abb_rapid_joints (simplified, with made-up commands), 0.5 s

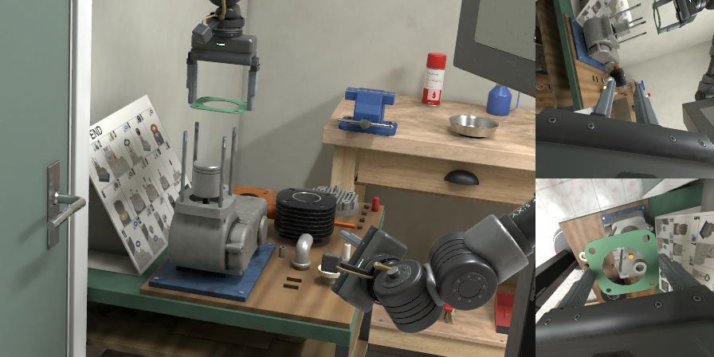R joints 107 11 -121 73 -69 25 94, 618 -162 1170, -1 0 -100, 85 -53 -1, 100. L joints 55 45 -98 64 5 67 -68, 537 224 1031, 1 -100 -9, -53 -8 84, 30. Torso joints 931. Base. Camera 1110 1360 1542, -35 -89 -31, -94 34 8
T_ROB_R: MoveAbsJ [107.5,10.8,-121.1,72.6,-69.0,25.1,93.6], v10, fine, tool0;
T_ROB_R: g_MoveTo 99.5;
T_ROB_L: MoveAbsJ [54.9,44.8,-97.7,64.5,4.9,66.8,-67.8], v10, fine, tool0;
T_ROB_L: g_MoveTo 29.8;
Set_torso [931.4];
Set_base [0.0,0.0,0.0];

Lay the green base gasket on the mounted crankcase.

T_ROB_R: MoveAbsJ [105.2,10.4,-122.7,68.4,-67.6,24.7,90.6], v60, fine, tool0;
T_ROB_R: g_MoveTo 89.6;
T_ROB_L: MoveAbsJ [54.9,44.8,-97.7,64.4,4.9,66.8,-67.8], v10, fine, tool0;
